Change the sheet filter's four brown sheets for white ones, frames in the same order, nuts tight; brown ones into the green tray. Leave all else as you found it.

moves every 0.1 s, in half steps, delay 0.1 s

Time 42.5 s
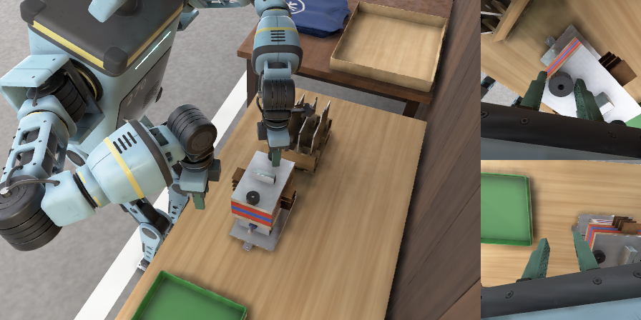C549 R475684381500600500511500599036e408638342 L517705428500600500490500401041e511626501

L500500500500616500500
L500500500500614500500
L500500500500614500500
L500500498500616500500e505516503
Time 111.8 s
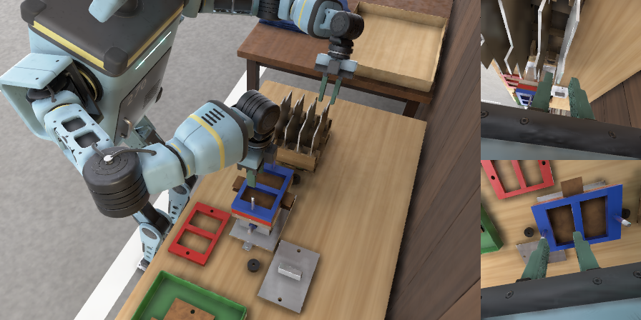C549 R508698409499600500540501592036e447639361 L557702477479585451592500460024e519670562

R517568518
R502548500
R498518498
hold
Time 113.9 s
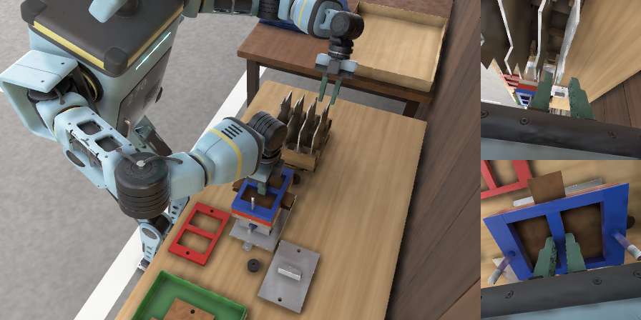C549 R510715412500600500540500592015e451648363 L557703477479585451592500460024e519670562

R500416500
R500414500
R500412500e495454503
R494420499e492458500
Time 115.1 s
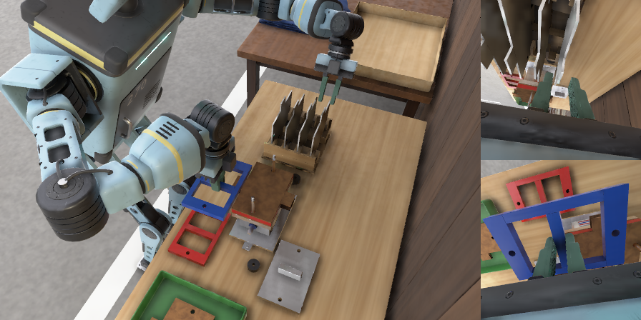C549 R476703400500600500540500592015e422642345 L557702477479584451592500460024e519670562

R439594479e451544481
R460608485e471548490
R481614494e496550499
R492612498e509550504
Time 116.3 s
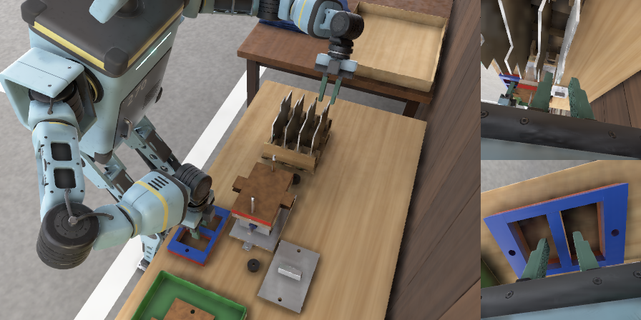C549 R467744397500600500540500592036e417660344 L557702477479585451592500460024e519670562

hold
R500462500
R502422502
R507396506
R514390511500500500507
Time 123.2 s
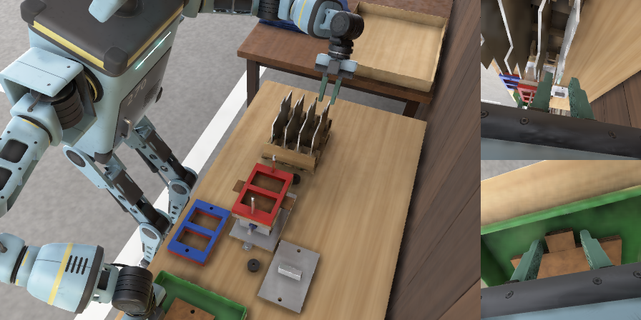C549 R443745332500600500542500591056e375655342 L557702477479585451592500460024e519670562

R500420500
R500392502
R502382502
R504376503
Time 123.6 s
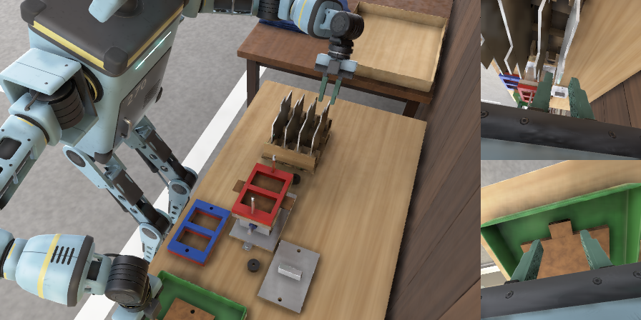C549 R443727332500600500542500591056e368652343 L557702477479584451592500460024e519670562

R510378510500500500497
R530392533500500500497
R549414557
R569446578
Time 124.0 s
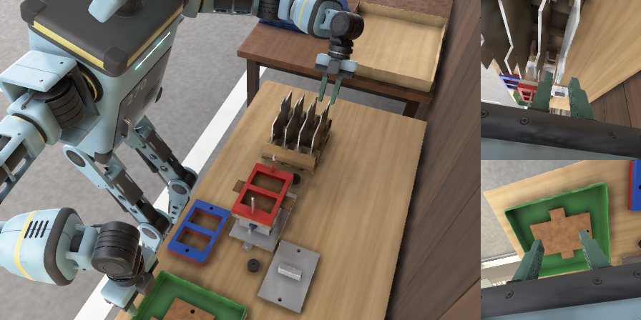C549 R447702337501600499542500591053e371650342 L556702477479585451592500460024e519670562

R579474590502498500496e583480483
R582490595e595474487
R582494595500500500497
R582496597
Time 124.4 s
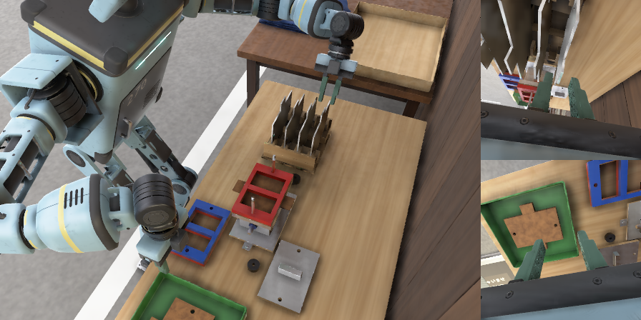C549 R464697357500600500541500591046e391645340 L557703477479585451592500460024e519671562

R584494597
R584498595500498498500
R582496595500498498495
R582496595e611486536
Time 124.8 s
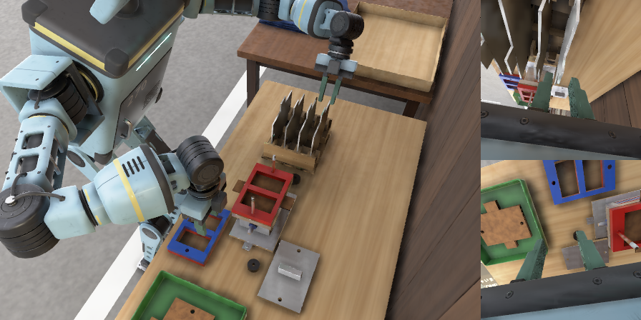C549 R482696378500600500541500591041e416642343 L557702477479585451592500460024e519671562

R582496595500500500497e609480545
R582496595
R580502595
R574526585500498498500
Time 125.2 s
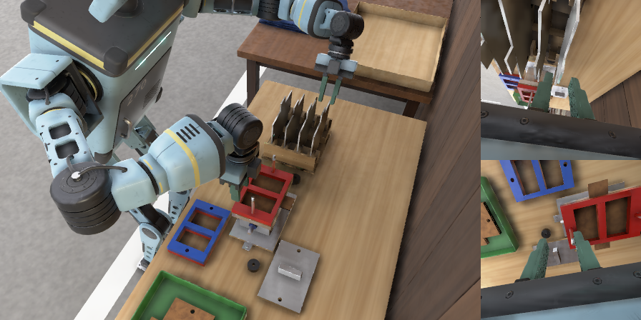C549 R500695399499600500541500591038e440639355 L557703477479585451592500460024e519670562

R559556570
R535576540
R512580511500500498497
R498552498
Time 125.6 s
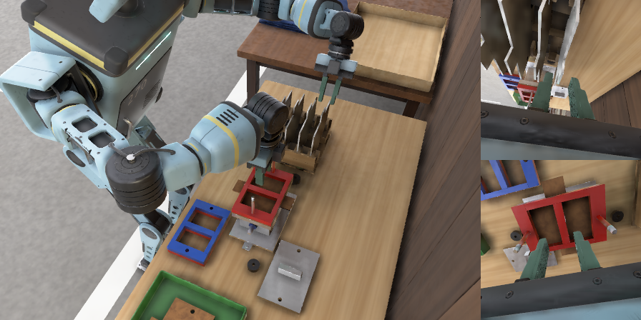C549 R510707412500600500540500592038e450647363 L557702478479585451592500460024e519670562

hold
hold
R500500500
hold
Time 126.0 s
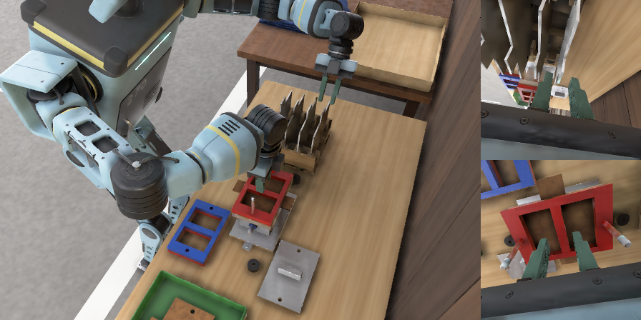C549 R510711412500600500540500592035e450648363 L557702477479585451592500460024e519670562

hold
hold
R500518500
R500536500
R500542500e505514505
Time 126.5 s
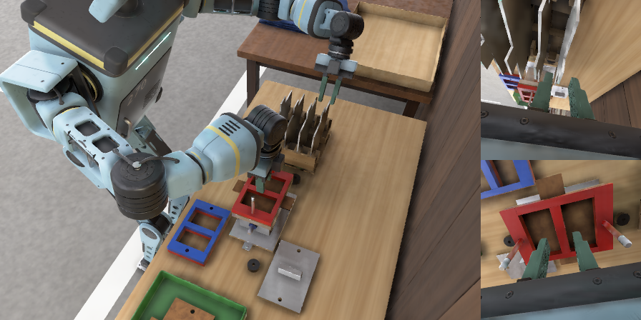C549 R510714412500600500540500592035e450650363 L557702477479585451592500460024e519670562

R502536498
R500526500
R500516500
hold
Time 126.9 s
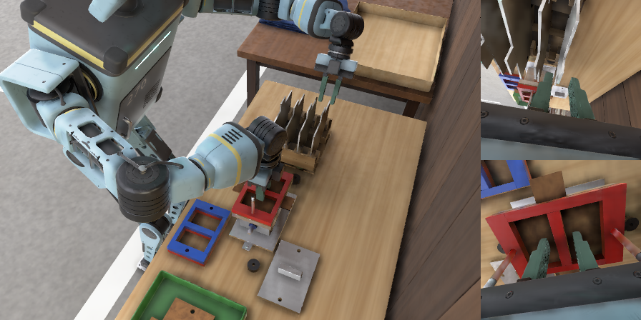C549 R510721412500600500540500592035e451652363 L557702477479585451592500460024e519670562

R500502500
R500500500500500500465
hold
hold
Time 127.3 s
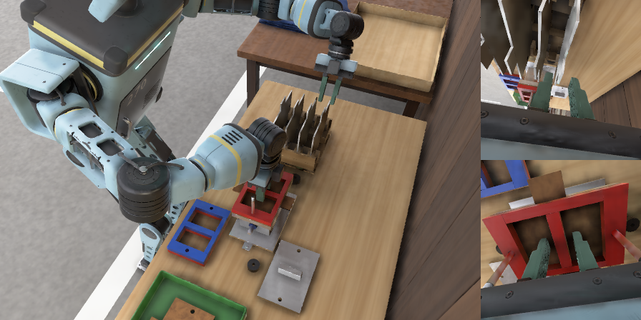C549 R510722412500600500540500592027e451652364 L557702477479585451592500460024e519670562

hold
hold
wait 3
R500468500
R500436500
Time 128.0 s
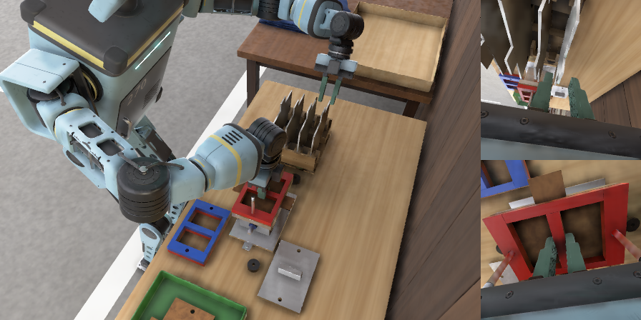C549 R510721412500600500540500592015e451651363 L557702477479585451592500460024e519670562

R500416500
R500414502
R500412502
R494418499
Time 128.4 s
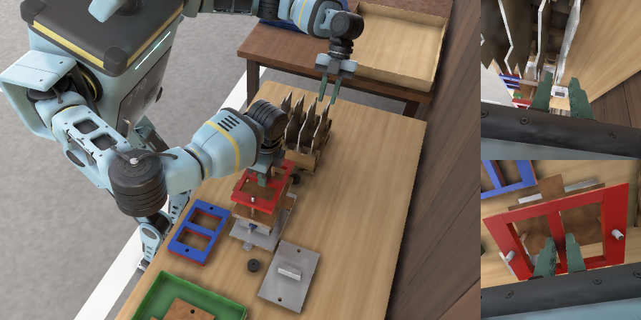C549 R510701412500600500540500592015e449642363 L557702477479584451592500460024e519670562

R466436487
R432460475e447474460
R405490468e426488446
R391510463e416506443
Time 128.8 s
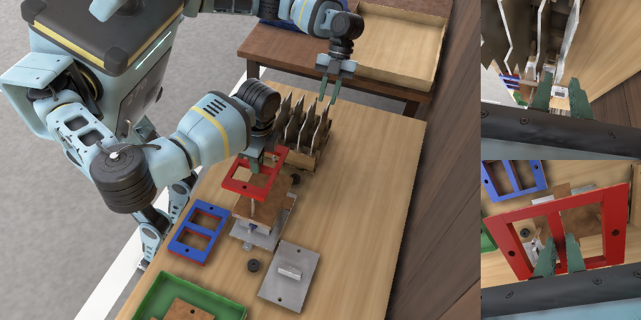C549 R500691408501600500540500592015e439637355 L557702477479584451592500460024e519670562

R387522462e407512446
R391530463
R403552467
R420578473
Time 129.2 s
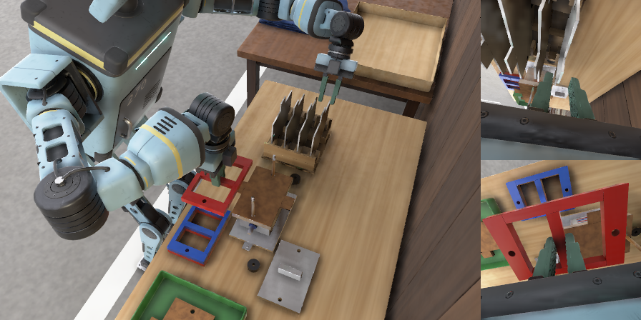C549 R476697400501600500540500592015e418642344 L557702477479584451592500460024e519670562

R448598483
R475612493
R493618496e504546501
R498614498e513542505
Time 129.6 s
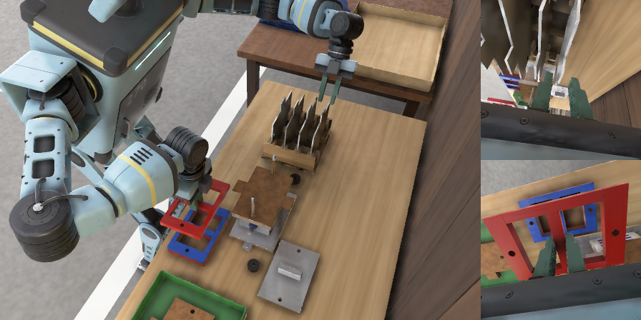C549 R467719397500600500540500592015e413653342 L557702477479585451592500460024e519670562

R498598500
R498574500
R500544500
R502520500498500500521
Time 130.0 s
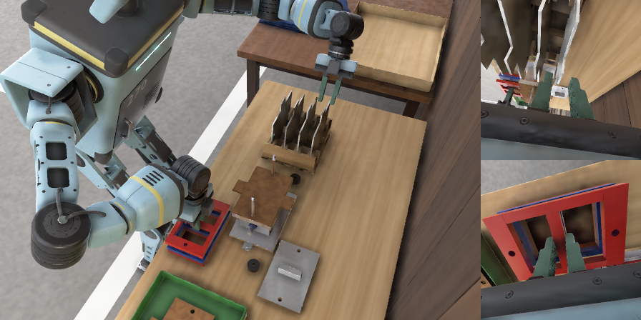C549 R467739396500600500540500592015e415660343 L557702477479585451592500460024e519670562

hold
R500500500
hold
hold
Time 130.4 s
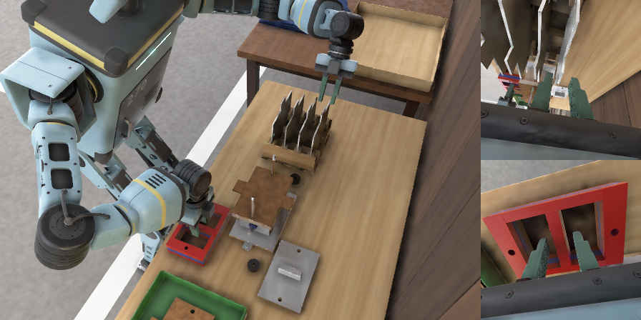C549 R467740397500600500540500592036e416660344 L557702477479585451592500460024e519670562

hold
R500468500
R502434502502500500503
R512412511
R526408522500500500505e525456505
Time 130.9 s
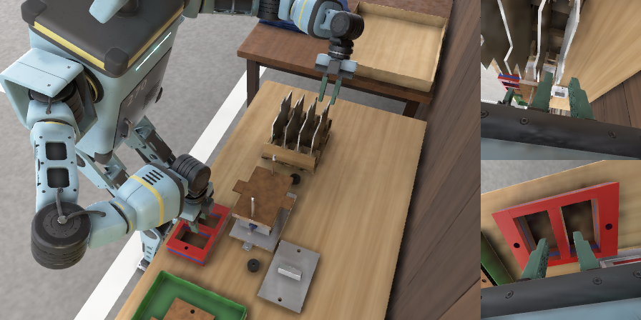C549 R467731397500600500540500592039e415656343 L557702477479585451592500460024e519670562

R551426539
R574450556500500502507
R582472566
R584482569500500500505
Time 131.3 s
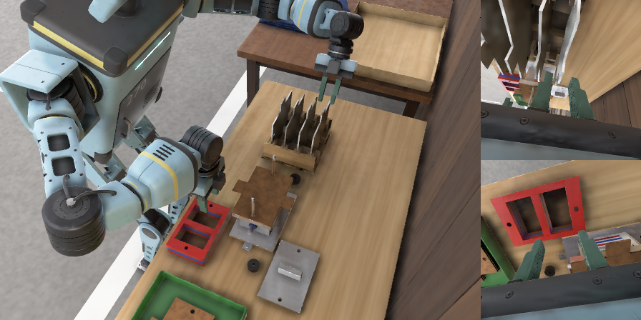C549 R479716407500600500540500592051e432650350 L557702477479585451592500460024e519670562

R573488560e581492552
R558492547
R532494525
hold
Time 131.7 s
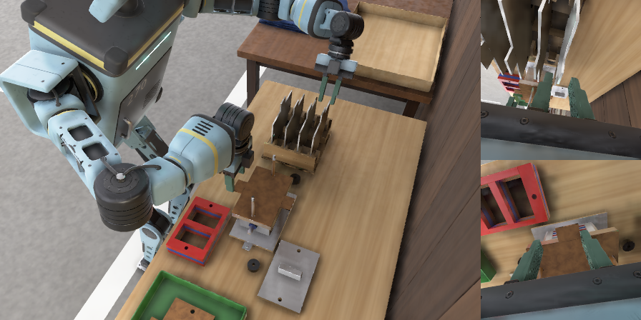C549 R494714419499600500540501592056e446649359 L557702478479585451592500460024e519670562

R500500500
hold
R500504500
R500518498
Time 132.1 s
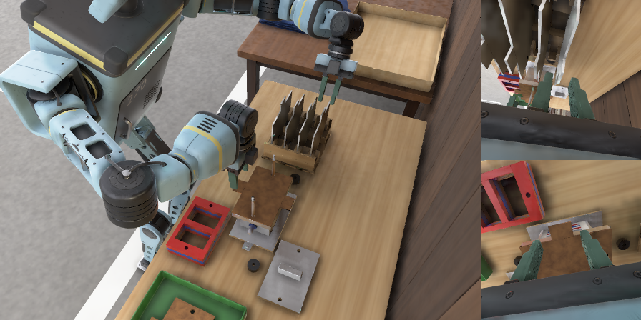C549 R494714419500600500540500592056e446649359 L557702477479585451592500460024e519670562

R500534498
R500542500
R500540500
R500526500
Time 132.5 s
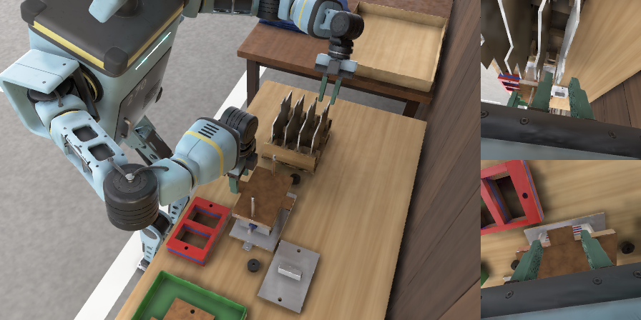C549 R494721419500600500540500592056e446654359 L557702477479585451592500460024e519670562

R500514500
R500506500
hold
hold
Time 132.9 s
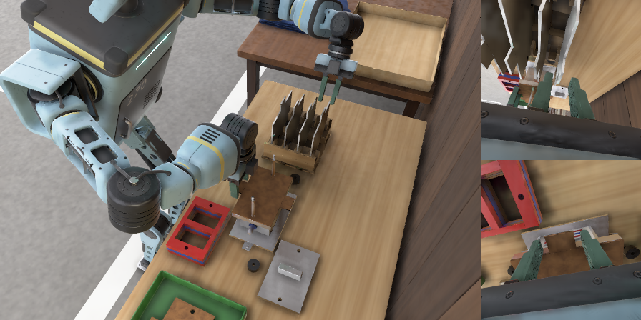C549 R494724419500600500540500592056e446655359 L557702477479585451592500460024e519670562

R500500500500500500491
hold
R500500500500500500491
hold
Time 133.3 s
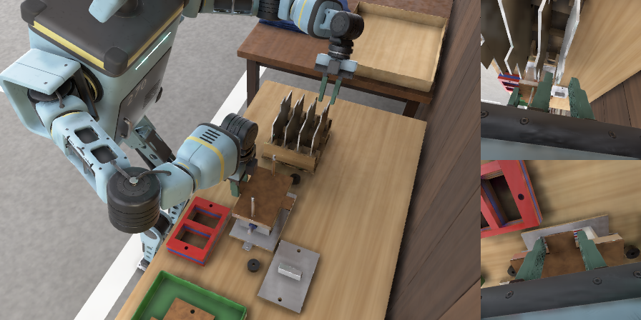C549 R494724419500600500540500592042e446655359 L557702477479585451592500460024e519670562

R500500500500500500491
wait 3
R500500500500500500491
hold
hold
R500466500 L496516489
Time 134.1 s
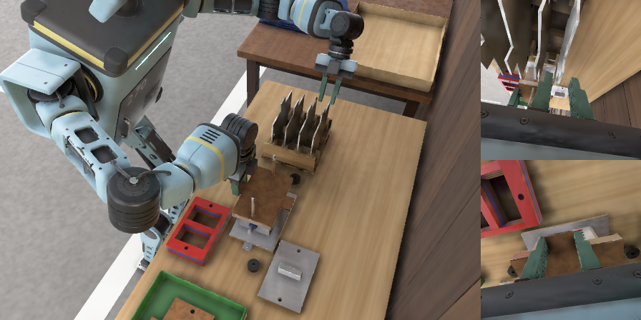C549 R494724419500600500540500592039e446655359 L557702477479585451592500460024e519670562

R500432500 L492530480
R500416500e496452497 L488536477
R500414500e496450499 L490532480
R502412500e494454499 L493522484
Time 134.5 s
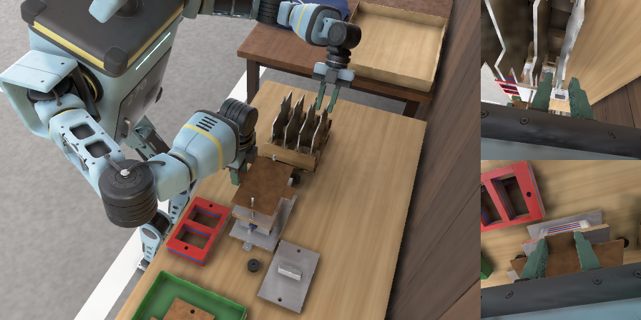C549 R494708419500600500540500592039e445646359 L555709473479585451592500460024e519673559

R498412498e492456498 L498510491500500500476
R494414491500500500500e487458495
R487422477e474464486 L500500500
R467462444e448486467
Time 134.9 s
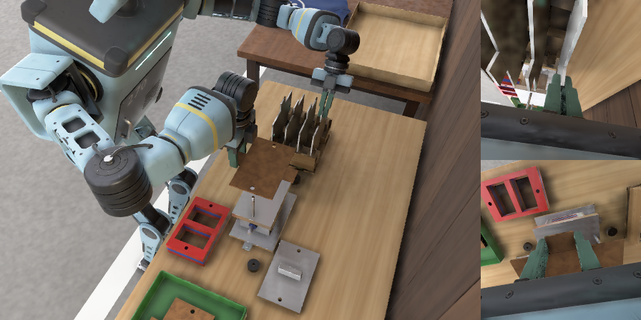C549 R492689416500600500540500592039e442637357 L554711472478584451592500460003e519674559

R447502411e415508445
R438524397
R436528397500502500500
R438528397
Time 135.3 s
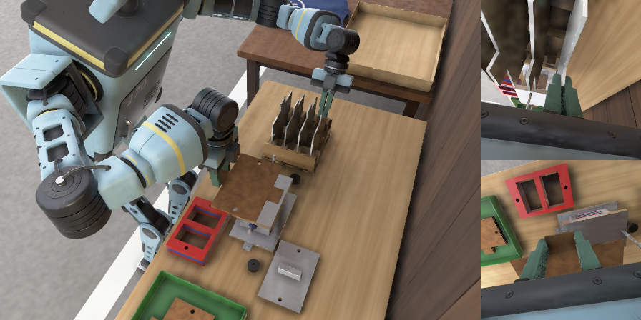C549 R480692395501600500540500592039e421641345 L554711472479585451592500460003e519674559

R438526397
R438526397500500502500e392516479
R438526397
R439526399500502500500
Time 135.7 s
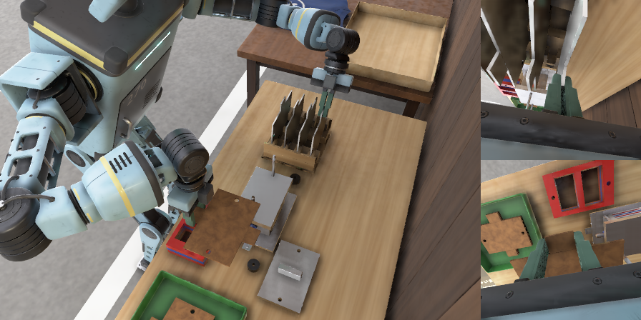C549 R467698373500600500540500591039e396645340 L554710472479584451592500460003e519674559

R437528399
R438526397
R440528397
R441536402
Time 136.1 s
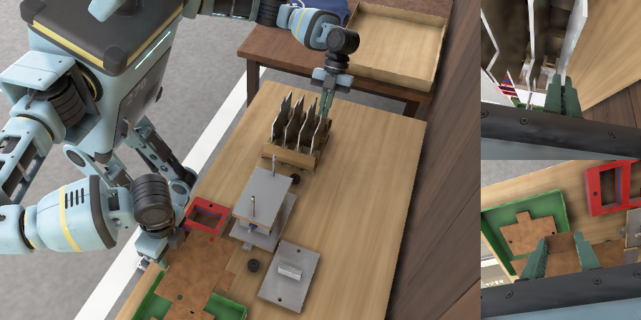C549 R454704350500600500541499591039e376649341 L554711472479585451592500460003e519674559

R444548406
R454574425500502502500
R468596446
R483612472
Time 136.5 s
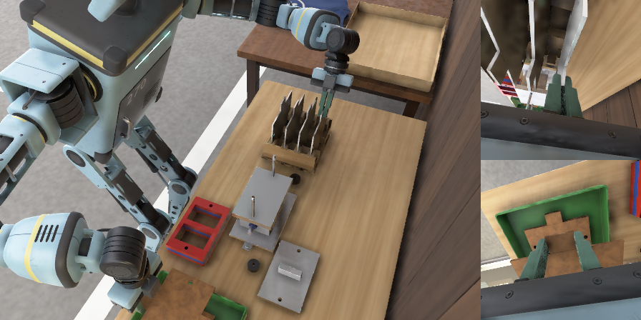C549 R444719333499600501542500591039e368651343 L554711472479585451592500460003e519674559

R494616491
R498602500
R500578502
R502546500
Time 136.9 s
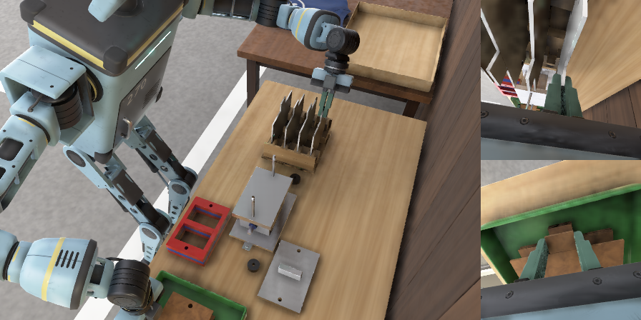C549 R443741332499600500542500591039e373655342 L554711472479585451592500460003e519674559

R502520500498500498517
R502506502
R500500502500500500500
R500500500
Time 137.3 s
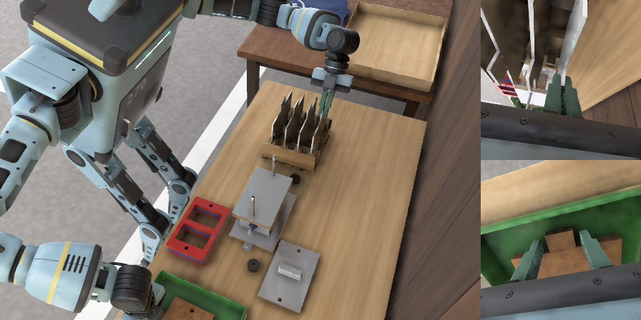C549 R443744332500600500542500591056e374655342 L554711472479585451592500460003e519674559

hold
hold
hold
R502462502 L500468500
R505424505500500500497 L498436498498500498500
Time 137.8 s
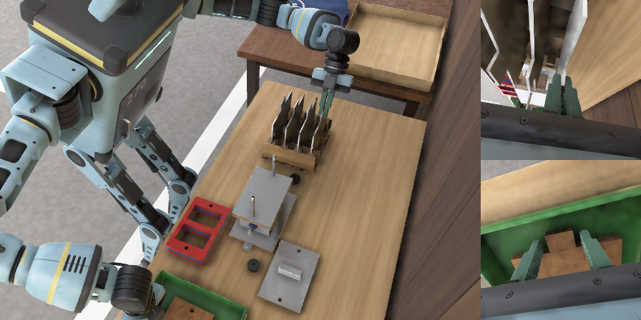C549 R443744332500600500542500591056e373655342 L554710472478585451592500460003e519673559

R521408525500496500500 L489420492495500485500
R539410547500492500500 L479424481489500473500
R556418563500490500500 L469430465484496462500
R566430573502490500496 L462436449481494453500
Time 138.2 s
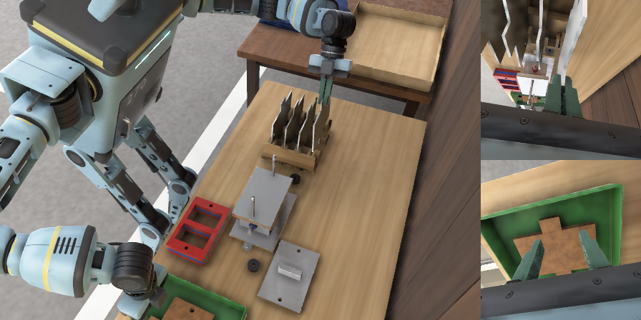C549 R449724339501600499539500592053e374653342 L551694469491584446591485461003e519668563

R569436578502490500500 L454436435482490451500
R568436576500488500497e571490491 L449436422482486451500
R568436576500488500500e581482495 L444444417482484451500
R567434578500488500497 L442456416484486452500
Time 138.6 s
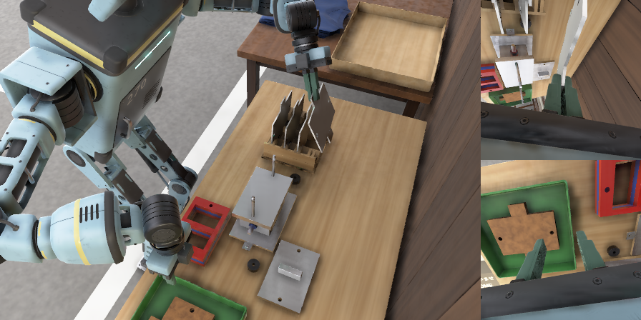C549 R464709356501600500530500595046e390650340 L541680454526573437581448473003e520667559

R569436578500488500500 L433476420482492449500
R569436578502490500500 L421500426480498449500
R569434578502490500500e597472516 L412524432480504449500e494554429
R567434578500488500495e599466525 L407540437482508449500
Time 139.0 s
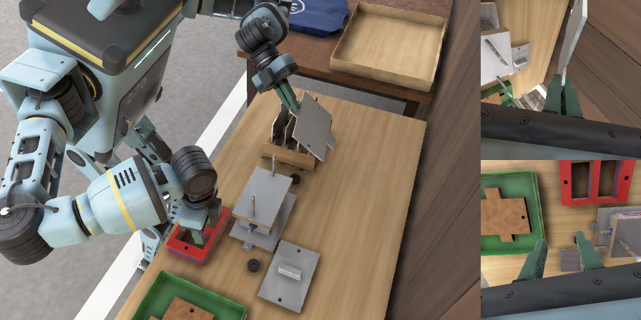C549 R479695373500600500522500597043e411646342 L525677437552549430556419485003e521674543

R568436576500488500500e597466533 L406550441482510449500
R566436573500490498500e588466537 L408552440482512447500
R551452560500492500500e572472536 L412556441484512450500
R536464542500494500500 L419552446485510454500
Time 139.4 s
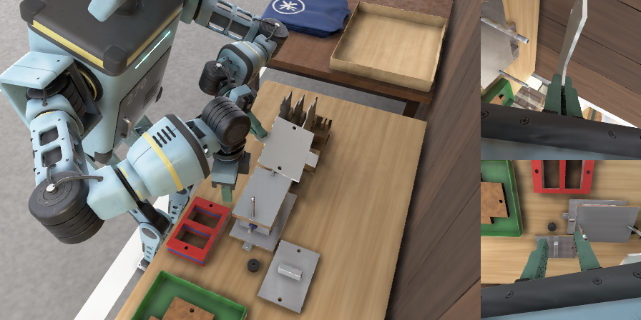C549 R493681390500600500514500599038e430639349 L504689423559517421520402494003e514690528

R523478525500496498500 L446542464488508469500
R514488513500498500497 L477532485495504485500
R509492508500498500497 L495520495
R505496505 L498514498498500498500
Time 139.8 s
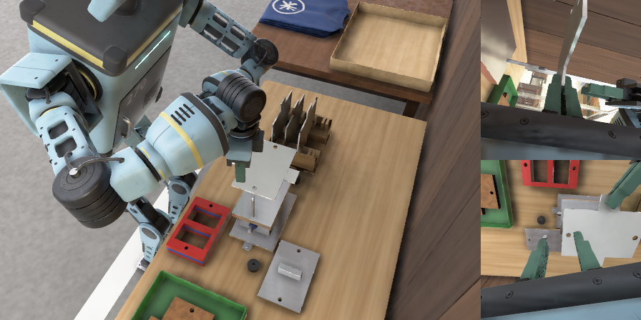C549 R497676395500600500512500599035e434637352 L494697417557501418501400499003e509696524

hold
R500500500 L500504500
hold
hold
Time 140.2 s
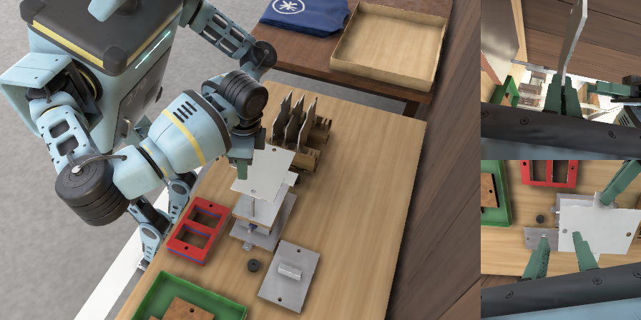C549 R497676395500600500511500599035e435637352 L494699416557500418500400500003e508697524

hold
L500502500
L500506498502502500500
L500510498
L500510500
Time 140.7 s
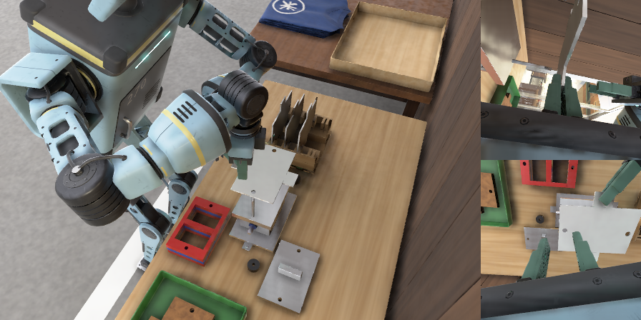C549 R497676395500600500511500599035e435637352 L494700416556501417500400500003e508697525

L500512500
L500512500
L500510500
L500510500
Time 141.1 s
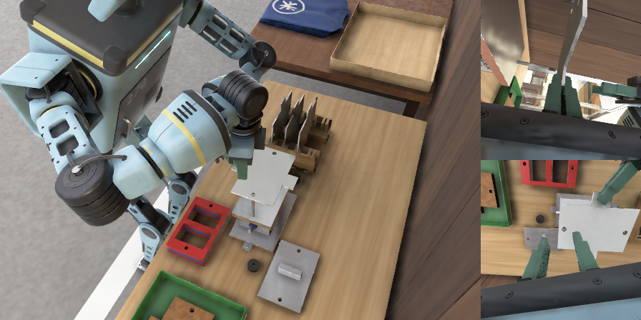C549 R497676395500600500511500599035e435637352 L494702416556501417501400499003e507698525

L500510500
L500510500e502498500
L500510500
L500510500
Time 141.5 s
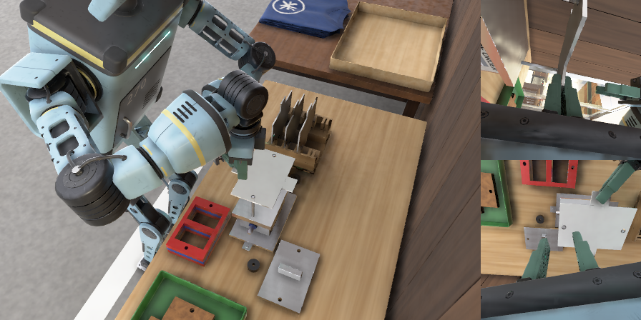C549 R497676395500600500511500599035e434637352 L494704416556501417500400499003e507699525

L500510500
L500510500
L500510500
L500510500
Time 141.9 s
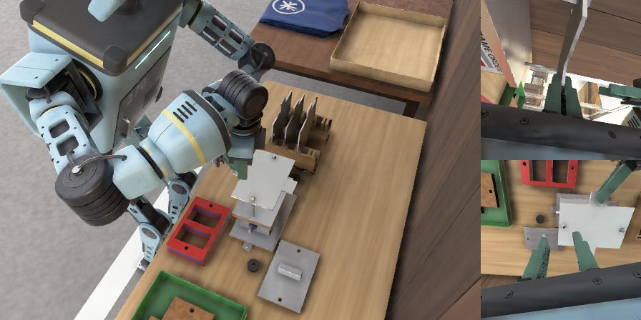C549 R497676395500600500511500599035e435637352 L494707416556501417501400499003e506700525

L500508500
hold
hold
hold
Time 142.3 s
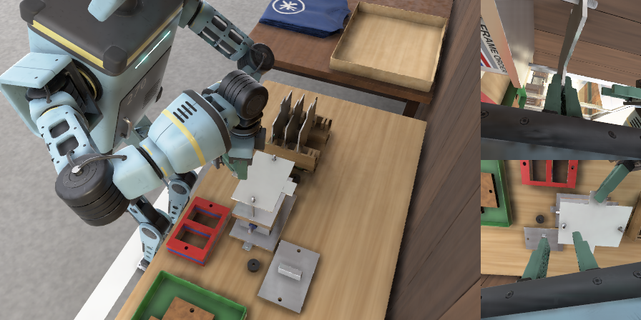C549 R497676395500600500511500599035e435637352 L494708416556501417501400499003e506700525

R479524502500506500500 L500520500
R456550503500512500500 L500538500
R438570501500516500500 L498546500e489516502
R430578502500520500500 L498544500e490512500
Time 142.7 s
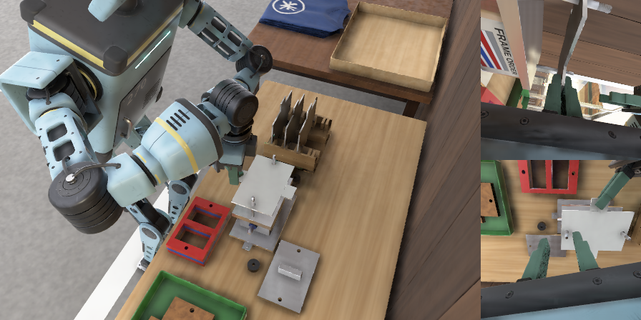C549 R487688396500600500521500598035e429641349 L494716416556501417500400499003e504703526

R426582503500520500500 L498546500e488514499
R427582505500520500500 L500542498
R432588504500520500500 L500530500
R438592503500518500500e456534487 L500514500500500500510
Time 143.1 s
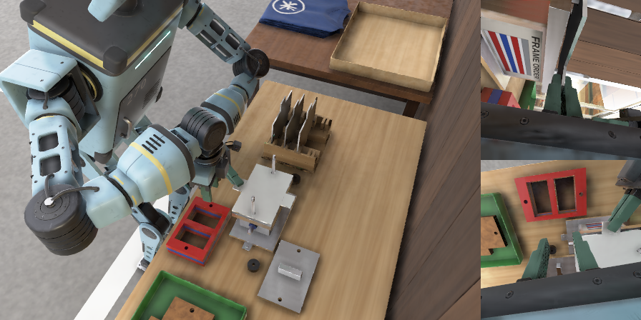C549 R474704396500600500534500594035e417650343 L494723416556501417501400500003e502705526

R454598503500512500500 L500504500500500500508
R471602500500506500500
R486592499
R496574499500502500500 L499500504
